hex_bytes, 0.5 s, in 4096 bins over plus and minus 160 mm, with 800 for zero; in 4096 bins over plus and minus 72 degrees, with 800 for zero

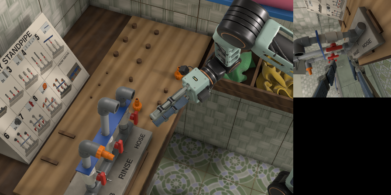R 33 988 719, -77 29 -57, 18 95 25, 38. Base. Camera 1156, 0 78 63, 100 0 0

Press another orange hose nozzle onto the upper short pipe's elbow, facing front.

A789B46C06926704BEB9F800800800
